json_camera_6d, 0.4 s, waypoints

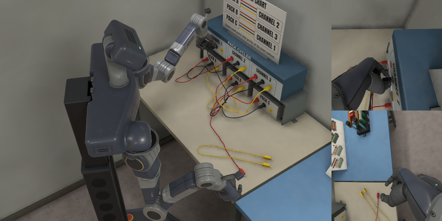R 272 268 1490, 47 -25 85, 29 95 11, 13, tips 15 27 124, 15 67 125, 6 43 74, -10 41 66, -22 39 60. L 255 -348 2138, 73 48 48, 55 1 -84, 1, tips 12 -35 124, 16 -58 125, 7 -45 62, -10 -43 56, -22 -42 51. Base. Camera 2266, -6 -72 -69
{"right": {"position": [0.272, 0.268, 1.490], "rotation": [0.832, -0.191, -0.520, 0.290, 0.950, 0.114], "gripper": 0.013, "thumb": [0.015, 0.027, 0.124], "index": [0.015, 0.067, 0.125], "middle": [0.006, 0.043, 0.074], "ring": [-0.010, 0.041, 0.066], "little": [-0.022, 0.039, 0.060]}, "left": {"position": [0.255, -0.348, 2.138], "rotation": [0.408, -0.876, 0.257, 0.547, 0.009, -0.837], "gripper": 0.001, "thumb": [0.012, -0.035, 0.124], "index": [0.016, -0.058, 0.125], "middle": [0.007, -0.045, 0.062], "ring": [-0.010, -0.043, 0.056], "little": [-0.022, -0.042, 0.051]}, "base": [0.000, 0.000, 0.000]}

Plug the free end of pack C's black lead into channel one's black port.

{"right": {"position": [0.273, 0.267, 1.490], "rotation": [0.833, -0.191, -0.520, 0.289, 0.951, 0.114], "gripper": 0.014, "thumb": [0.016, 0.027, 0.124], "index": [0.015, 0.068, 0.125], "middle": [0.006, 0.043, 0.074], "ring": [-0.010, 0.041, 0.066], "little": [-0.021, 0.039, 0.060]}, "left": {"position": [0.262, -0.349, 2.140], "rotation": [0.405, -0.879, 0.250, 0.543, 0.012, -0.839], "gripper": 0.000, "thumb": [0.023, -0.058, 0.115], "index": [0.021, -0.033, 0.114], "middle": [0.006, -0.045, 0.063], "ring": [-0.010, -0.044, 0.056], "little": [-0.021, -0.041, 0.052]}, "base": [0.000, 0.000, -0.001]}
